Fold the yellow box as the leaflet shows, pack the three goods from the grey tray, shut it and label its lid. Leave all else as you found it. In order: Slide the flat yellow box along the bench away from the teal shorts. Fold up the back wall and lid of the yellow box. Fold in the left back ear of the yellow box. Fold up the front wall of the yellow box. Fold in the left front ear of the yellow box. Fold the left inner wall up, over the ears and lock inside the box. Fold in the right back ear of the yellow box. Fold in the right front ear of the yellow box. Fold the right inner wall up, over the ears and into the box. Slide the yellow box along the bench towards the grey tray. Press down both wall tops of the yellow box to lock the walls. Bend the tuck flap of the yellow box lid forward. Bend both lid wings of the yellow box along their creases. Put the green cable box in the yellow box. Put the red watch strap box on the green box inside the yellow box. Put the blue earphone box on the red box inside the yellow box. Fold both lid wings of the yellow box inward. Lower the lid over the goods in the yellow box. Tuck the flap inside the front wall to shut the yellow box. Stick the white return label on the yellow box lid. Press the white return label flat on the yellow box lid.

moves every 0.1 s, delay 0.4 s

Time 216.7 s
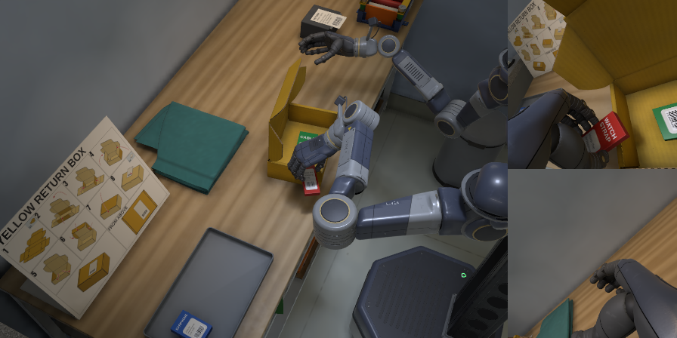C553 R546756559413518453453500588075t515502625i521592626m504591625r488592622l473590609e656785515 L540777463499600500600501504036t516483624i521431626m504431625r487434621l472437609e546727389

L496500549501509500500e509503536
L495501550501509500500
L496501540501507500500
L498500519
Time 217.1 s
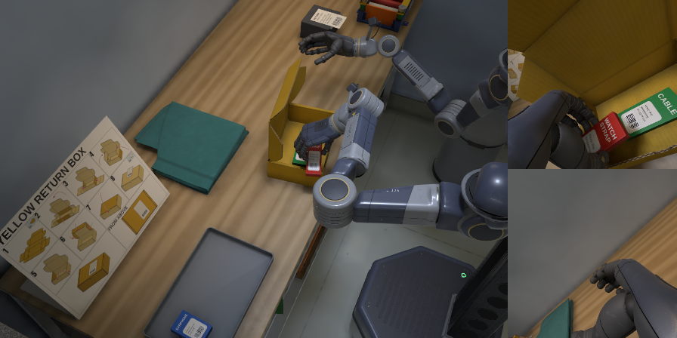C553 R546756559413518453453500588075t515502625i521592626m504591625r488592622l473590609e656785515 L544777478500600499599500487036t515483624i521431626m504431625r487434621l472437609e547726402

L499499502501501501500
hold
L500499498
L499506499
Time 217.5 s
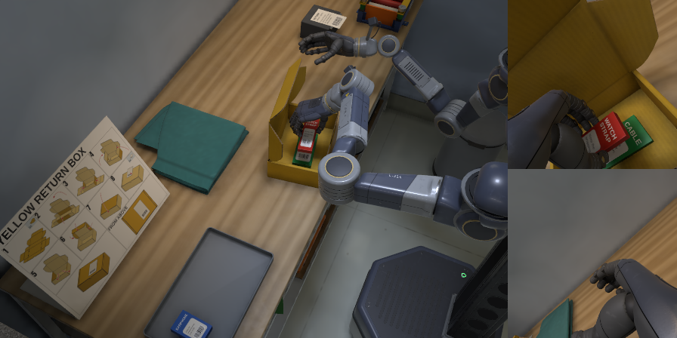C553 R546756559413518453453500588075t515502625i521592626m504591625r488592622l473590609e656785515 L542778502500600499596500472036t515483624i521432626m504431625r487434621l472437609e551727417

L497520500
L496529500500499500500
L496529500e503513502
L497525499e502509500
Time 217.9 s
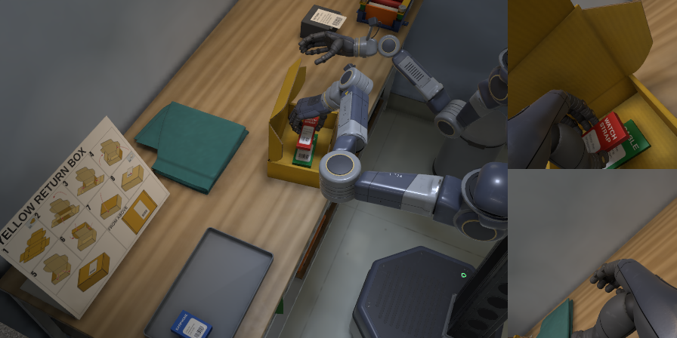C553 R546756559413518453453500588075t515502625i521592626m504591625r488592622l473590609e656785515 L542778502500600500596500471036t515483624i521432626m504431625r487434621l472437609e551727417

L499518499
L500511499
hold
hold
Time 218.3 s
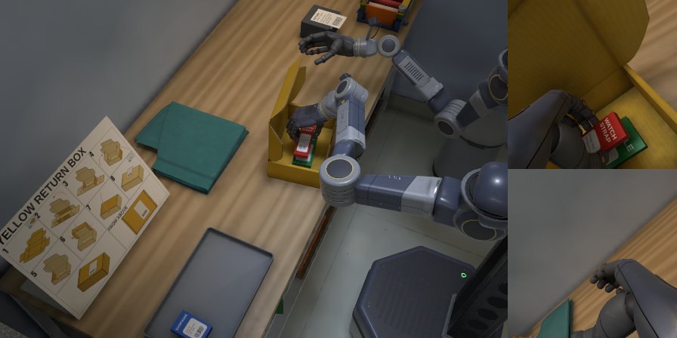C553 R546756559413518453453500588075t515502625i521592626m504591625r488592622l473590609e656786515 L540789503500600500596500472036t515483624i521432626m504431625r487434621l472437609e552732417

hold
L501500498
Lt501487498i499508498m500505498r500499501
Lt500495499i500503499m500502499r500500501
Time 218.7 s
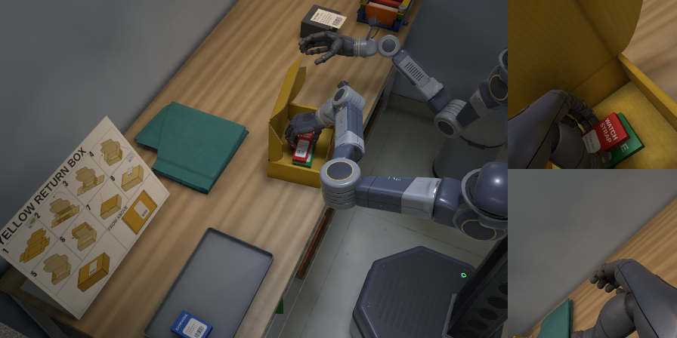C553 R546756559413518453453500588075t515502625i521592626m504591625r488592622l473590609e656785515 L540794503499600500596501472036t515483624i521432626m504431625r487434621l472437609e553735417

Lt500501500i500499500m500499500r500499500l500499500
Lt500502500i500498500m500498500r500498500l500498500
Lt500503500i500497500m500497500r500496500l500496500
Lt500503500i500496500m500496500r500495500l500495500
Lt500509500i500486500m500487500r500487500l499484501
Lt500516500i500479499m500482500r500480500l498475499
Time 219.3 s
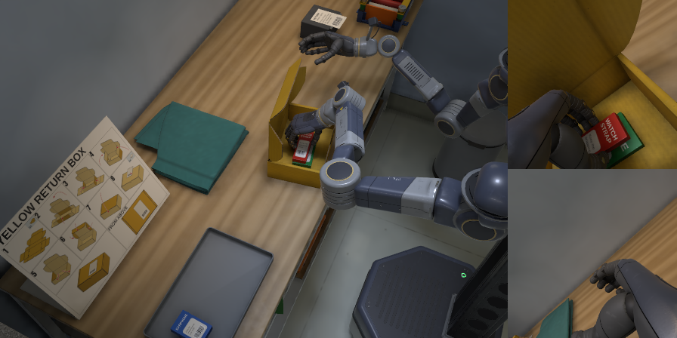C553 R546756559413518453453500588075t515502625i521592626m504591625r488592622l473590609e656786515 L540794503499600500596501471038t515485624i521431626m504431625r487433622l472437609e553735417

Lt500517500i500478499m500480500r500482501l500474497
Lt500510500m500485500r500483500l501485496
Lt500503500l502494498
Ll500497499
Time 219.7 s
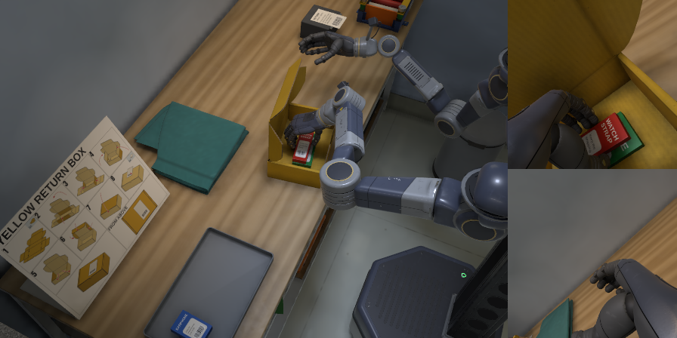C553 R546756559413518453453500588075t515502625i521592626m504591625r488592622l473590609e656786515 L540794503499600500596501472045t515487624i521427626m504427625r487429621l472432609e553735417

hold
hold
L501497499
L502482496
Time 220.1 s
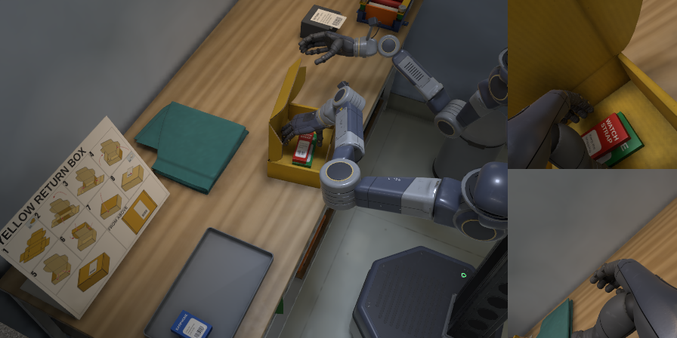C553 R546756559413518453453500588075t515502625i521592626m504591625r488592622l473590609e656785515 L540794503500600500596501472085t515504624i521404625m504404626r487405622l472405607e553735417

L504465491500499500500
L505463481500497500500e492483488
L506471472500495500500e491485482
L506482462500493499500
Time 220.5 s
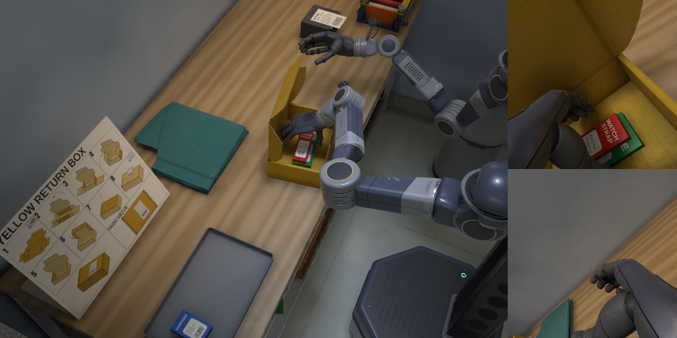C553 R546756559413518453453500588075t515502625i521592626m504591625r488592622l473590609e656786515 L540793503500600500596500471085t515503624i521403625m504404626r487403622l472403606e553735417

L505489455500492499500
L504494450499492500500
L501497449499491500500e494500463
L495499450500489500500e496500462
